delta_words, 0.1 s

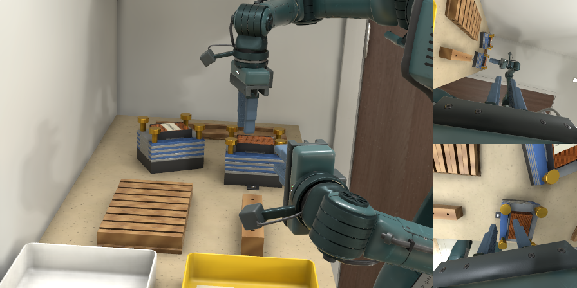R 80 423 1387, 0 100 0, -26 0 96, 34. L 108 333 930, -23 -1 97, -1 -100 -1, 17. Base. Camera 553, 2 32 95, 100 -5 0

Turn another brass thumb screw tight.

R right 12 near 1 ccw 30 B500500500
